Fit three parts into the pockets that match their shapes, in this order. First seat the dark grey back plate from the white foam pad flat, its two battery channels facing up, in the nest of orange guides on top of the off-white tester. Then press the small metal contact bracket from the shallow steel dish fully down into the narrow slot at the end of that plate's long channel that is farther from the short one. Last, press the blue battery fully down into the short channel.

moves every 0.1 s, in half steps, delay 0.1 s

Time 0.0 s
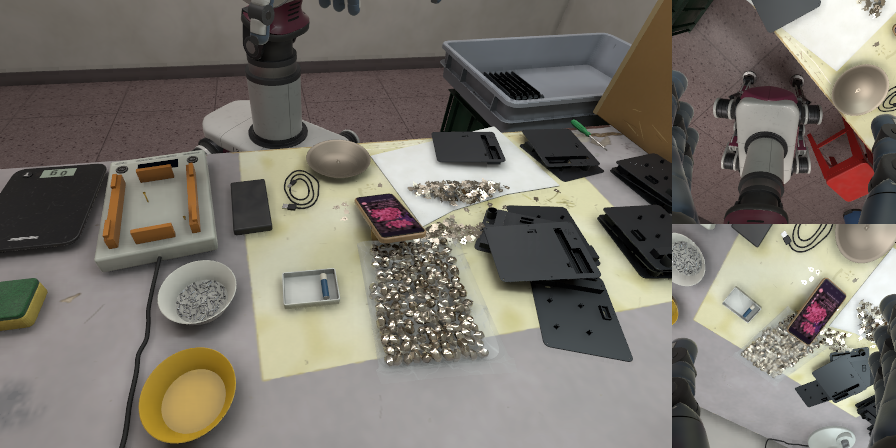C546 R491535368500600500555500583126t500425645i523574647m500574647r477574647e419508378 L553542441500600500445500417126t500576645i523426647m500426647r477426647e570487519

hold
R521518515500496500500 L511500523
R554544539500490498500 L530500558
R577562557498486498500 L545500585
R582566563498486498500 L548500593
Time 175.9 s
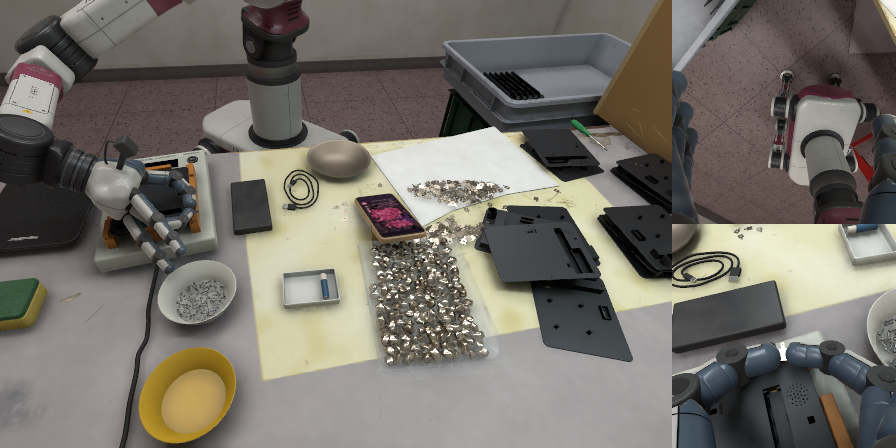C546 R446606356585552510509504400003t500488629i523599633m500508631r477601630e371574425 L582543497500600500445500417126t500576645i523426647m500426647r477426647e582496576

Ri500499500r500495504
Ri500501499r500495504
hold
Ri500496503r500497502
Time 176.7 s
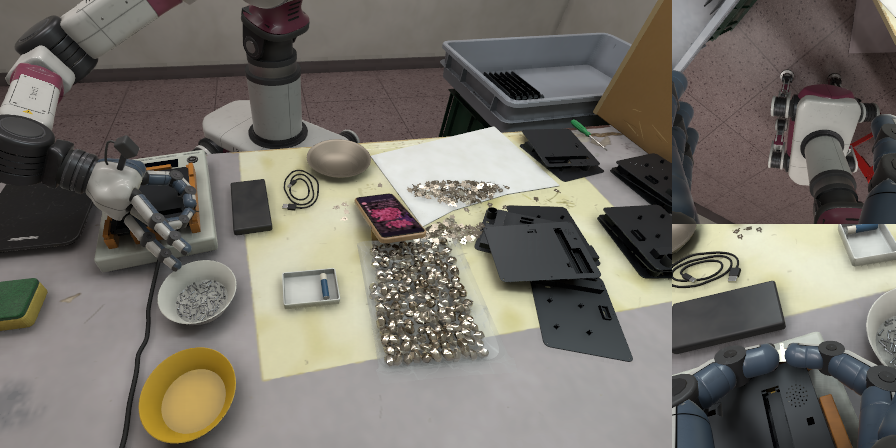C546 R446606356585552510509504400003t500488629i523594636m500508631r477594636e371574425 L582543497500600500445500417126t500576645i523426647m500426647r477426647e582496576

hold
hold
hold
hold
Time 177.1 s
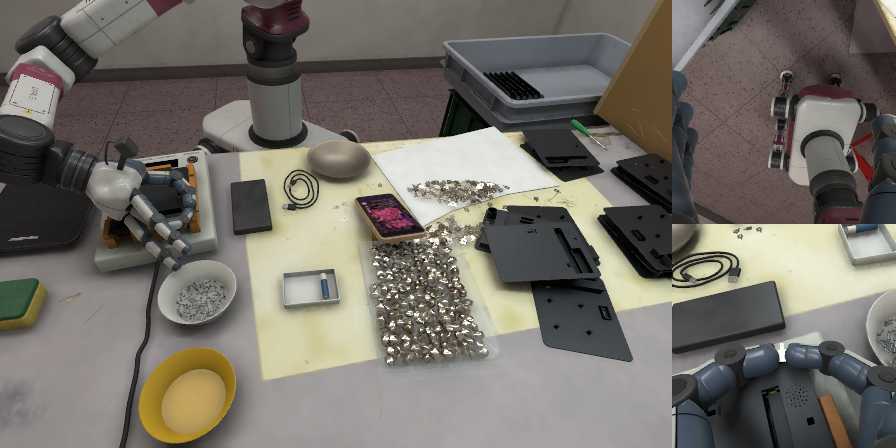C546 R446606356585552510509504400003t500488629i523593637m500508631r477593636e371574425 L582543497500600500445500417126t500576645i523426647m500426647r477426647e582496576

hold
hold
R500502500
hold
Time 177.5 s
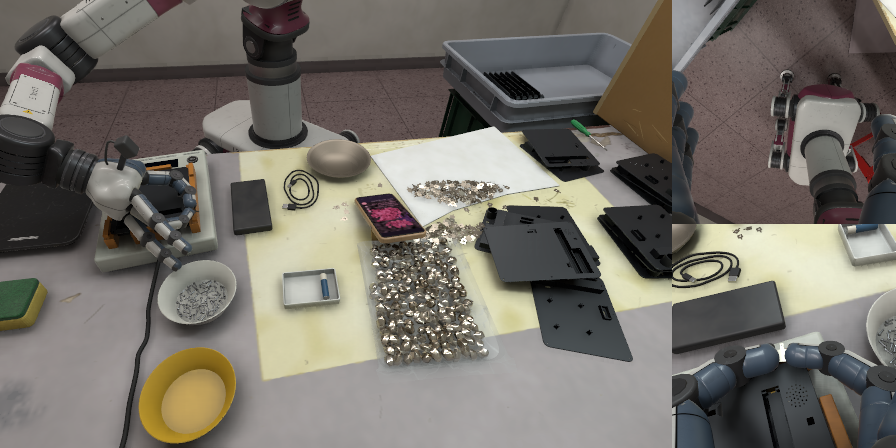C546 R446606356585552510509504400003t500488629i523593637m500508631r477593636e371574425 L582543497500600500445500417126t500576645i523426647m500426647r477426647e582496576

R498500500
hold
hold
R498500500
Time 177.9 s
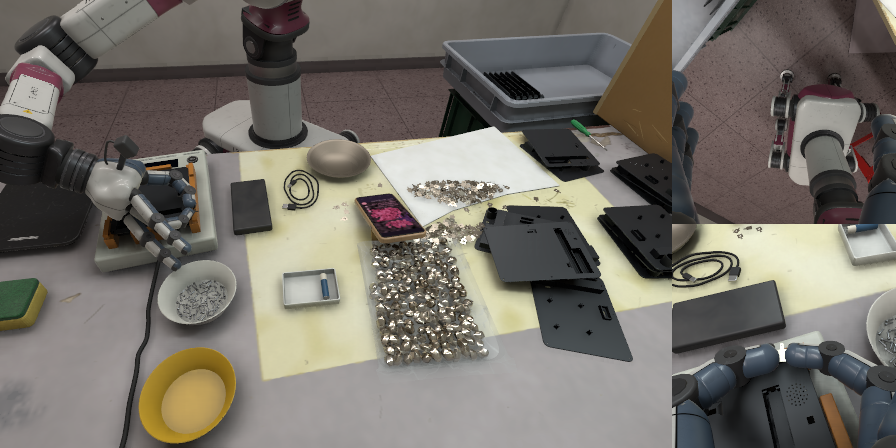C546 R446606356584553510509504400003t500488629i523593637m500508631r477593636e371574425 L582543497500600500445500417126t500576645i523426647m500426647r477426647e582496576

hold
hold
hold
hold
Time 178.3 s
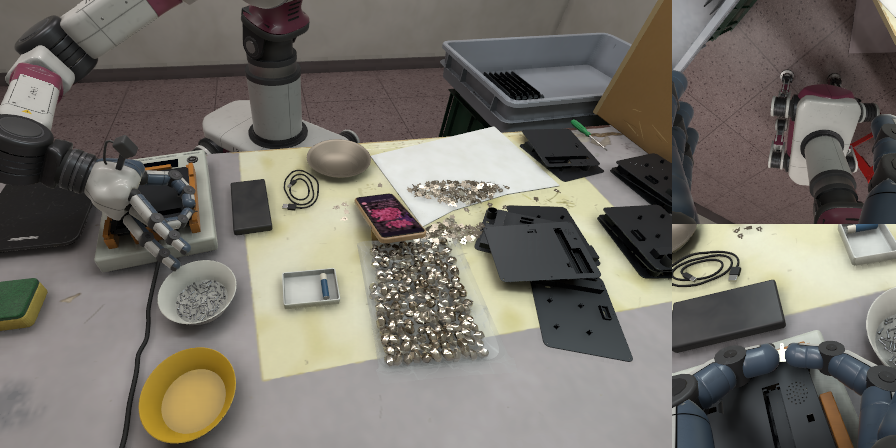C546 R446606356585553510509504400003t500488629i523593637m500508631r477593636e371574425 L582542497500600500445500417126t500576645i523426647m500426647r477426647e582496576

hold
hold
hold
hold
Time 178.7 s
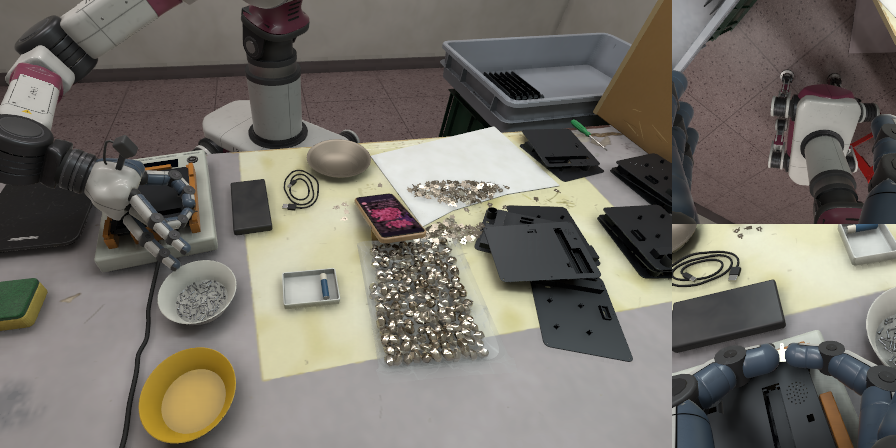C546 R446606356585553510509504400003t500488629i523593637m500508631r477593636e371574425 L582542497500600500445500417126t500576645i523426647m500426647r477426647e582496576

hold
hold
Rt500501499r500499501
Rt500501500m500499499r500499500
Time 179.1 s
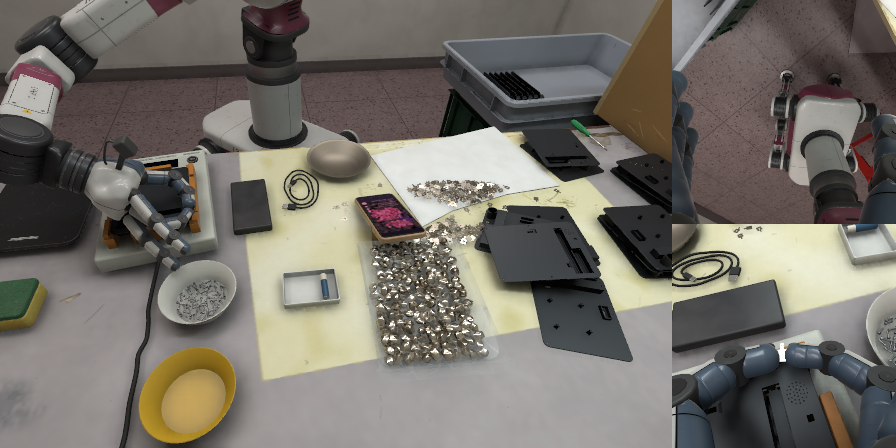C546 R446606356585553510509504400003t500488629i523593637m500508631r477593636e371574425 L582542497500600500445500417126t500576645i523426647m500426647r477426647e582496576

Rt500499500m500501500r500500499
Rt500498500m500502500r500501499
Rt500497500m500503500
Rt500499500i500504497m500503500r500504498
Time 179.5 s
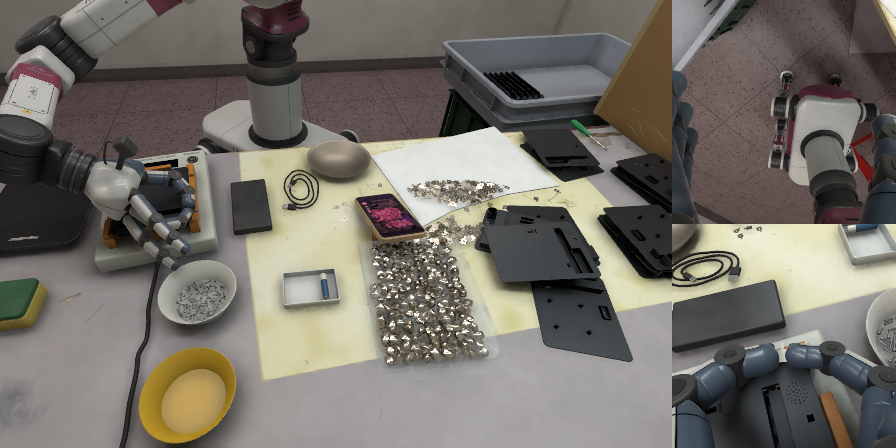C546 R446606356585553510509504400005t500487629i523593637m500509631r477593636e371574425 L582543497500600500445500417126t500576645i523426647m500426647r477426647e582496576

Ri500506495r500505497
Ri500506495r500506496
Ri500505496r500504497
Ri500504497r500503497
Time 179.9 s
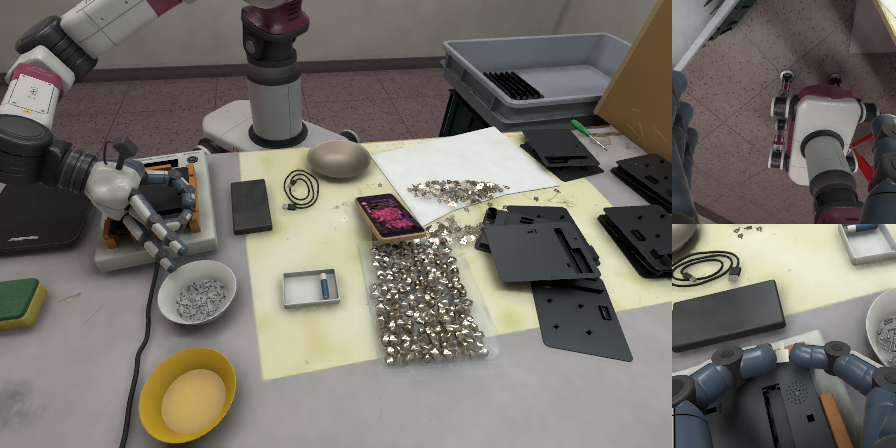C546 R446606356585553510509504400008t500486629i523599632m500512631r477600632e371574425 L582543497500600500445500417126t500576645i523426647m500426647r477426647e582496576

hold
Ri500501499r500502498
Rr500504496
Rr500504496
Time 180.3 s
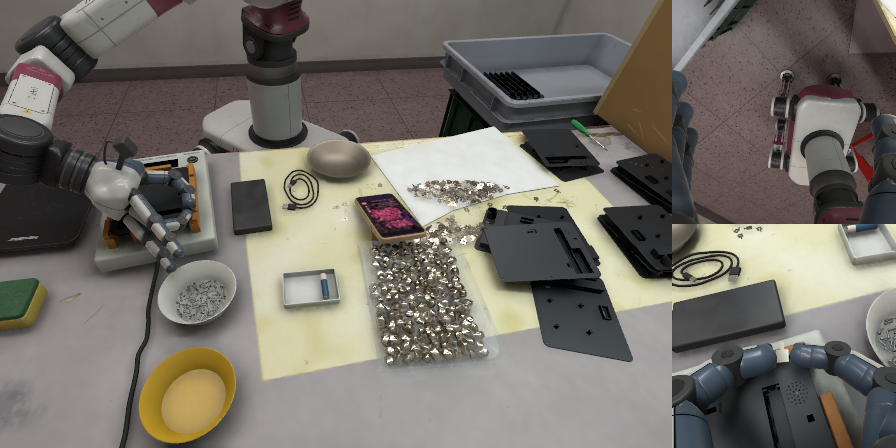C546 R446606356585553510509504400008t500486629i523602630m500512631r477599632e371574425 L582543497500600500445500417126t500576645i523426647m500426647r477426647e582496576

hold
hold
hold
hold
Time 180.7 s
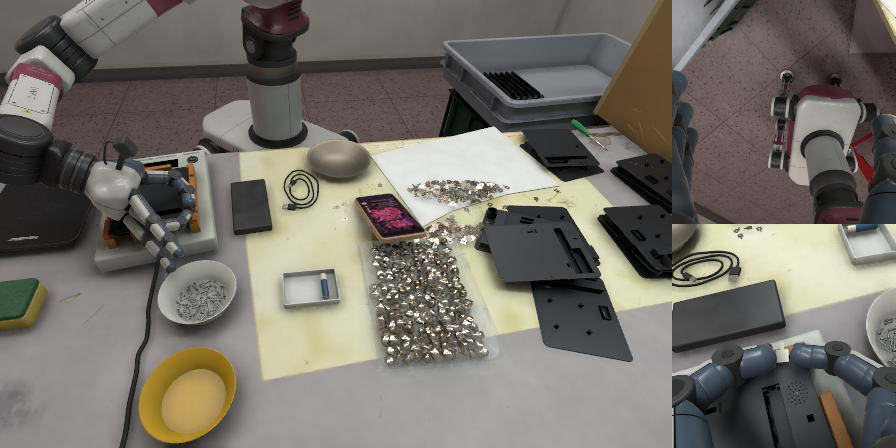C546 R446606356585553510509504400008t500486629i523602629m500512631r477599632e371574425 L582543497500600500445500417126t500576645i523426647m500426647r477426647e582496576

hold
hold
hold
R498500500496498496500
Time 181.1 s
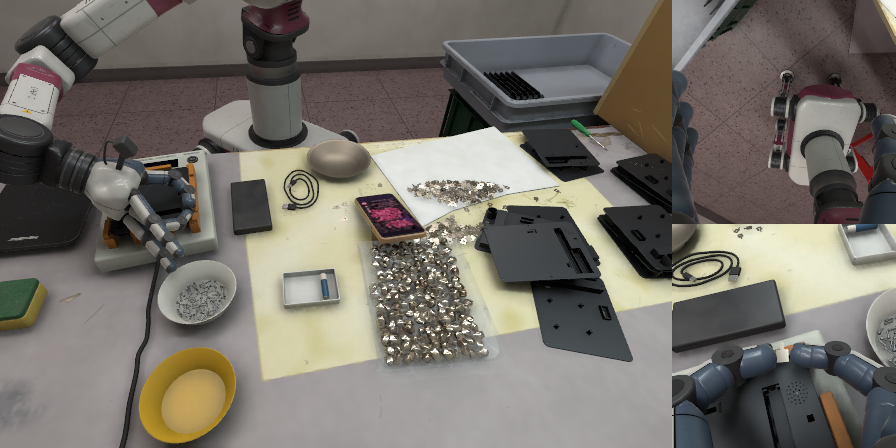C546 R446606356585553510509504400008t500486629i523602629m500512631r477599632e371574425 L582543497500600500445500417126t500576645i523426647m500426647r477426647e582496576

R496502502493496492500
R496502502
R496504502
R496506500
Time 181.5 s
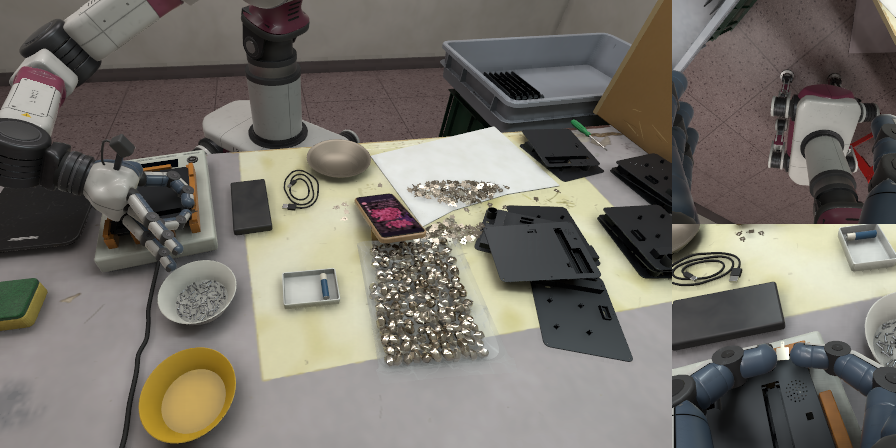C546 R445606356586550510511501401008t500486629i523602629m500512631r477599632e371576426 L582543497500600500445500417126t500576645i523426647m500426647r477426647e582496576

hold
hold
hold
hold
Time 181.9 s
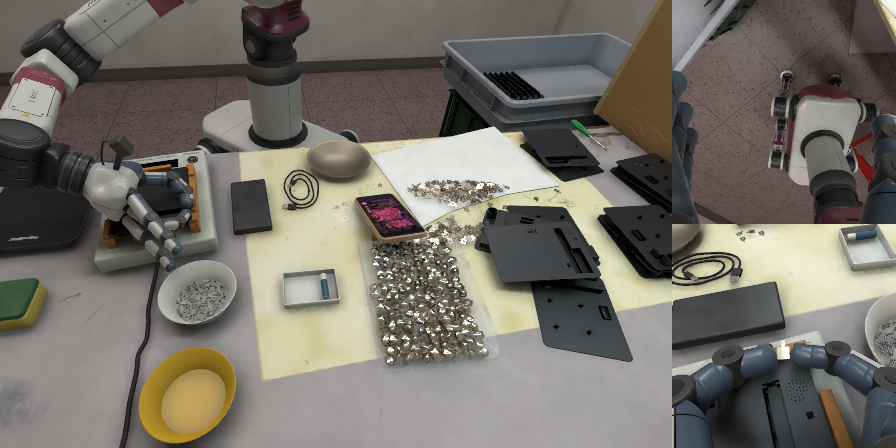C546 R445606356586549510511501401008t500486629i523602629m500512631r477599632e371576426 L582543497500600500445500417126t500576645i523426647m500426647r477426647e582496576

hold
hold
hold
hold
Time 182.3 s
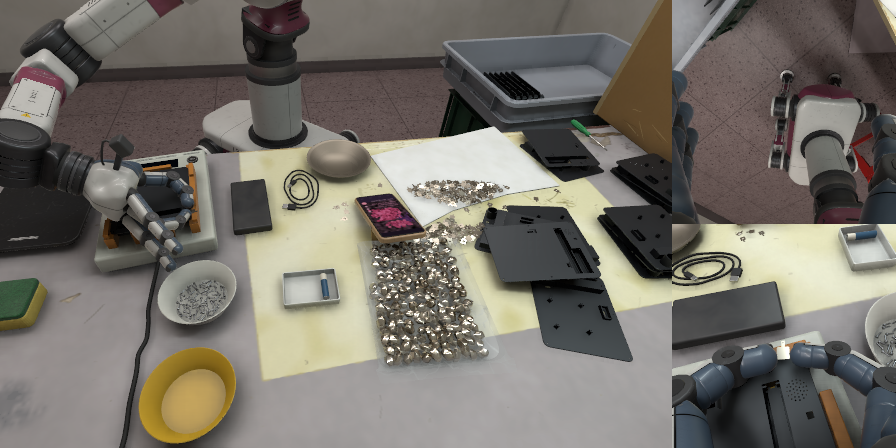C546 R445606356586550510511501401008t500486629i523602629m500512631r477599632e371576426 L582543497500600500445500417126t500576645i523426647m500426647r477426647e582496576

hold
hold
hold
Rt500501500
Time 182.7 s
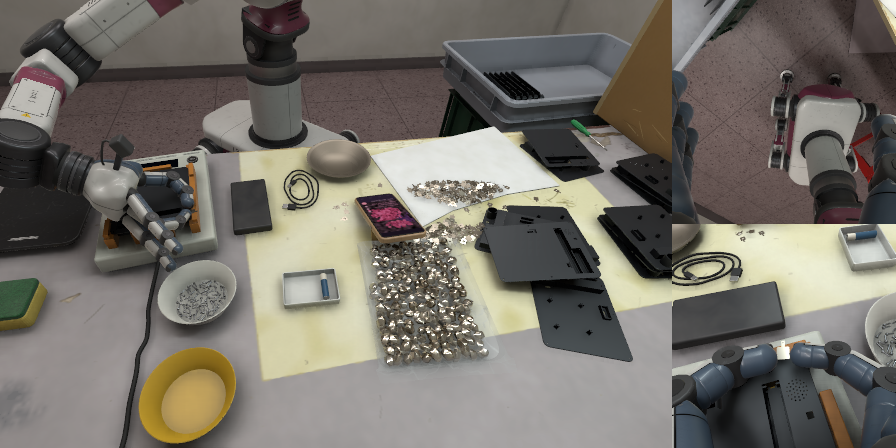C546 R445606356586550510511501401008t500486629i523602629m500512631r477599632e371576426 L582543497500600500445500417126t500576645i523426647m500426647r477426647e582496576

hold
hold
hold
hold
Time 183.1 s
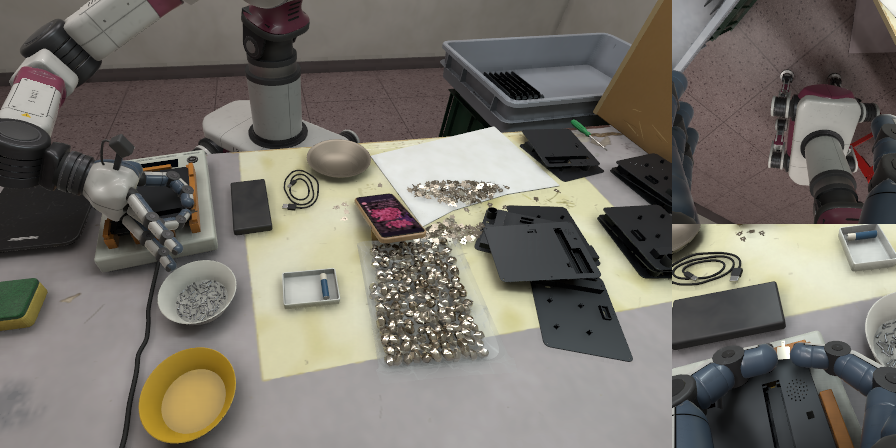C546 R445606356586550510511501401008t500486629i523602629m500512631r477599632e371576426 L582543497500600500445500417126t500576645i523426647m500426647r477426647e582496576

hold
hold
hold
hold
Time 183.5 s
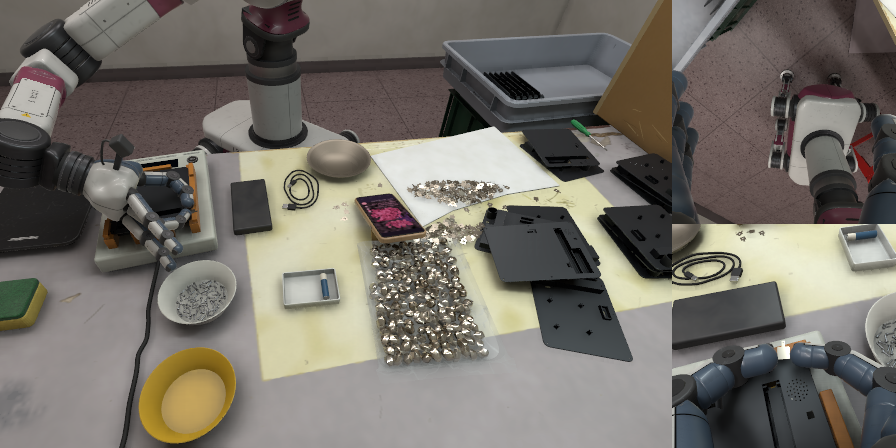C546 R445606356586550510511501401008t500486629i523602629m500512631r477599632e371576426 L582543497500600500445500417126t500576645i523426647m500426647r477426647e582496576

hold
hold
hold
Rt500500501
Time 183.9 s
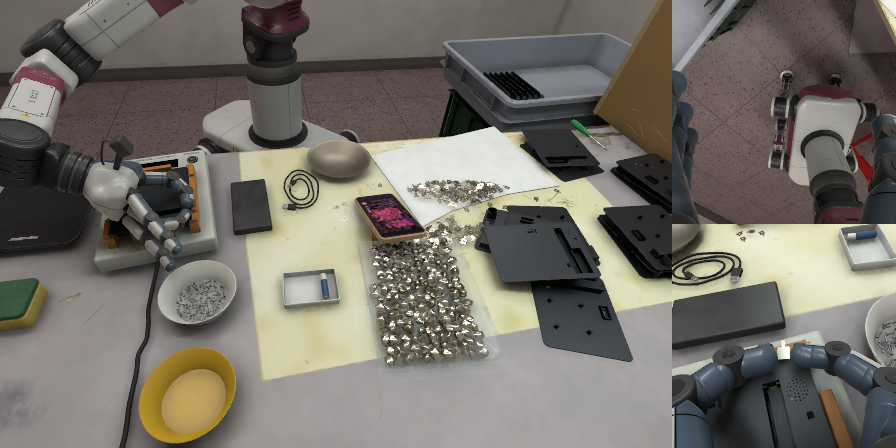C546 R445606356586550510511501401008t500486629i523602629m500512631r477599632e371576426 L582543497500600500445500417126t500576645i523426647m500426647r477426647e582496576

Rt500500501
Rt500499500
Rt500499500
Rt500500499
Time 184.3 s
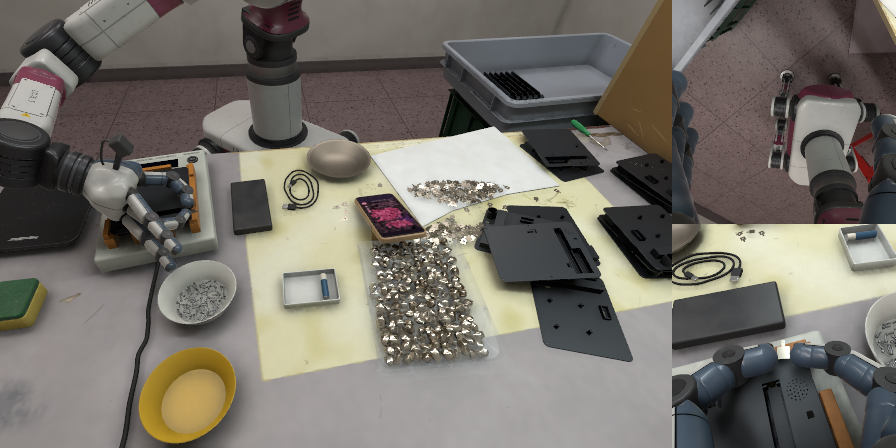C546 R445606356586549510511501401008t500486629i523602629m500512631r477599632e371576426 L582543497500600500445500417126t500576645i523426647m500426647r477426647e582496576

hold
hold
hold
hold
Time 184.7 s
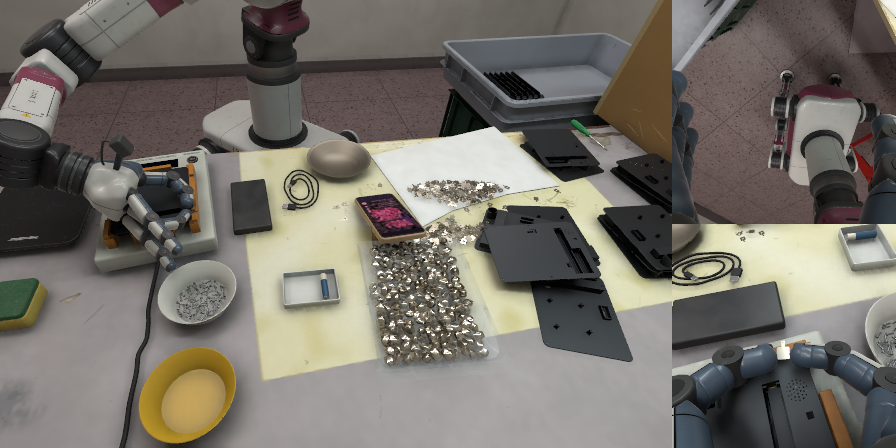C546 R445606356586550510511501401008t500486629i523602629m500512631r477599632e371576426 L582543497500600500445500417126t500576645i523426647m500426647r477426647e582496576

R496506500t500500501
hold
hold
hold
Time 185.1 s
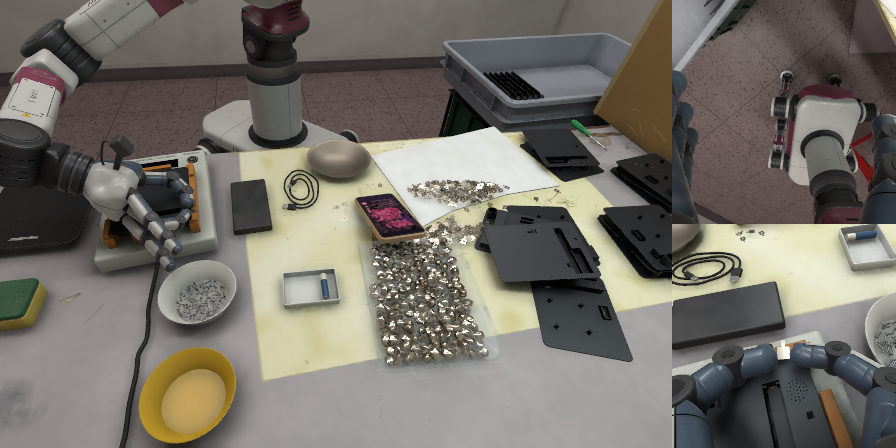C546 R445606356586549510511501401008t500486629i523602629m500512631r477599632e371576426 L582543497500600500445500417126t500576645i523426647m500426647r477426647e582496576

hold
hold
hold
hold
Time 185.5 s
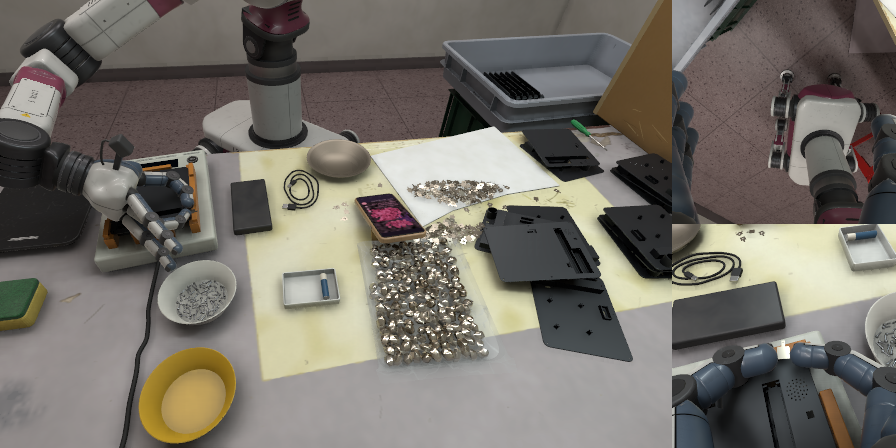C546 R445606356586549510511501401008t500486629i523602629m500512631r477599632e371576426 L582543497500600500445500417126t500576645i523426647m500426647r477426647e582496576

Rt500500499
hold
hold
hold
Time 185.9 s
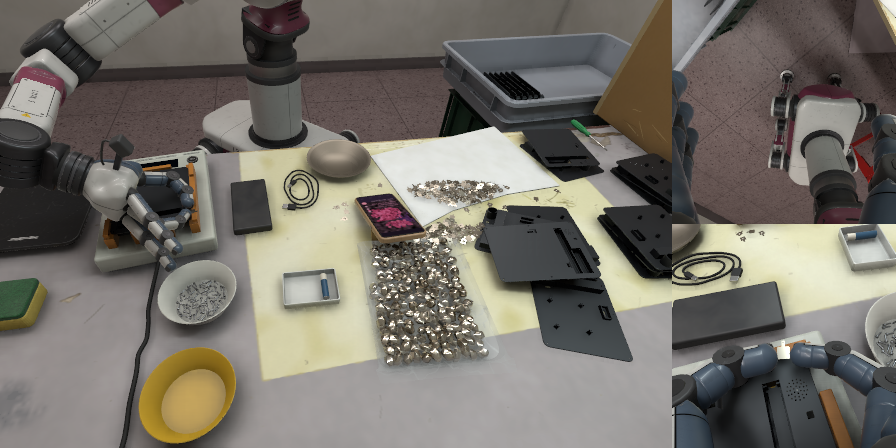C546 R445606356586549510511501401008t500486629i523602629m500512631r477599632e371576426 L582543497500600500445500417126t500576645i523426647m500426647r477426647e582496576

R498502500
R498500500
hold
Rt500500501
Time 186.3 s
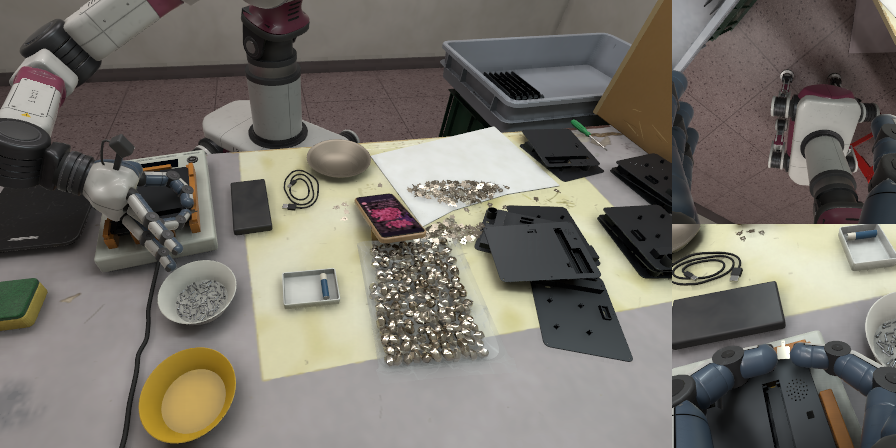C546 R445606356586550510511501401008t500486628i523602629m500512631r477599632e371576426 L582542497500600500445500417126t500576645i523426647m500426647r477426647e582496576

hold
hold
R498502500
R498504500
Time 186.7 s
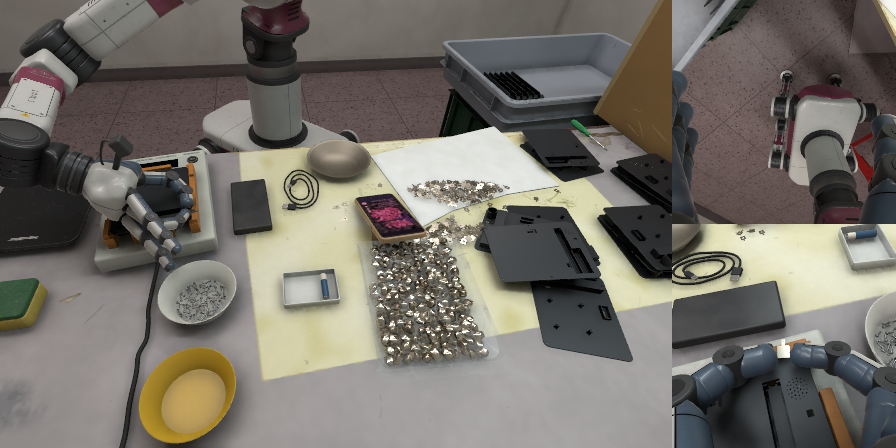C546 R445606356586550510511501401008t500486629i523602629m500512631r477599632e371576426 L582542497500600500445500417126t500576645i523426647m500426647r477426647e582496576

R498506500
hold
Rt500500499
hold
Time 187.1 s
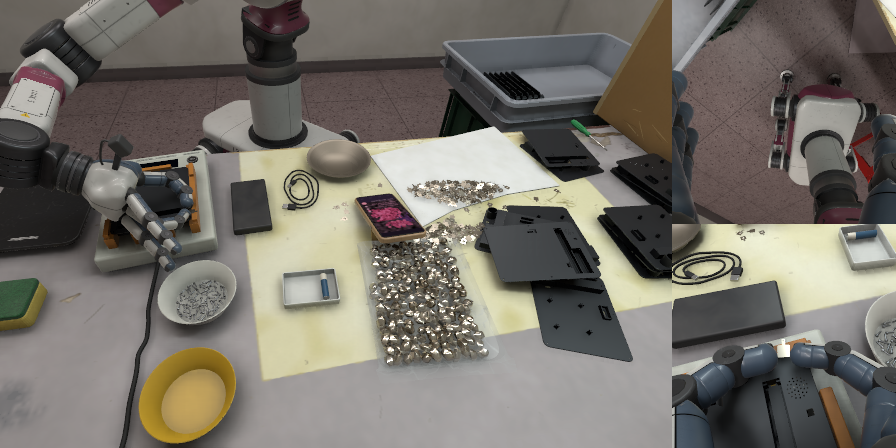C546 R445606356586550510511501401008t500486629i523602629m500512631r477599632e371576426 L582543497500600500445500417126t500576645i523426647m500426647r477426647e582496576

hold
hold
hold
hold
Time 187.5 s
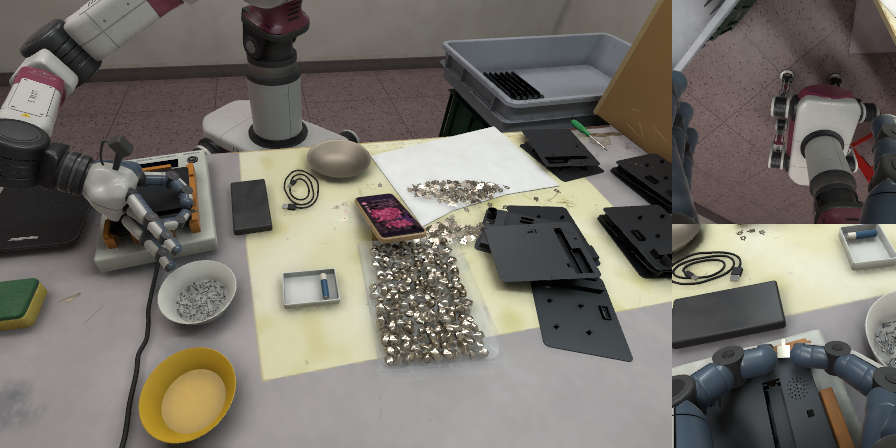C546 R445606356586550510511501401008t500486628i523602629m500512631r477599632e371576426 L582543497500600500445500417126t500576645i523426647m500426647r477426647e582496576

hold
Rt500500501
hold
hold
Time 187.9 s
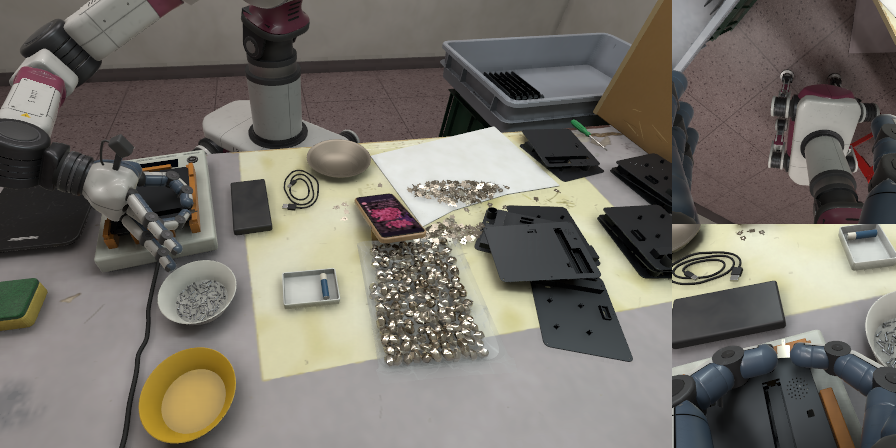C546 R445606356586550510511501401008t500486629i523602629m500512631r477599632e371576426 L582543497500600500445500417126t500576645i523426647m500426647r477426647e582496576

hold
hold
hold
hold
